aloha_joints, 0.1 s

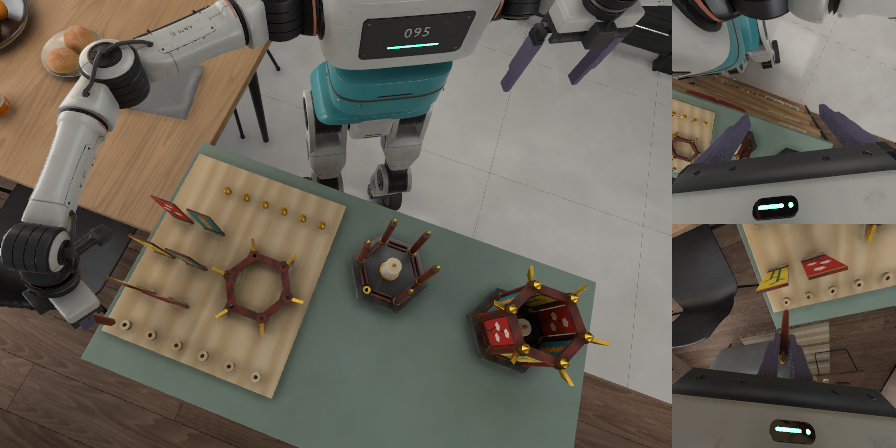R joints 101 66 -100 54 -99 77 -140, 533 -674 1010, 21 -27 -94, 79 61 1, 15. L joints 125 61 -73 129 136 -112 81, 241 236 1183, 0 0 -100, 0 100 0, 128. Torso joints 390. Base. Camera 674 -260 1772, -32 10 -94, 16 99 5
[2.184, 1.063, -1.281, 2.257, 2.380, -1.957, 1.408, 1.00, 1.764, 1.159, -1.746, 0.937, -1.730, 1.344, -2.438, 0.11, 0.390, 0.000, 0.000, 0.000]

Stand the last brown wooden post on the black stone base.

[2.183, 1.065, -1.281, 2.259, 2.379, -1.956, 1.407, 1.00, 1.893, 1.131, -1.771, 0.937, -1.739, 1.456, -2.437, 0.00, 0.390, 0.000, 0.000, 0.000]
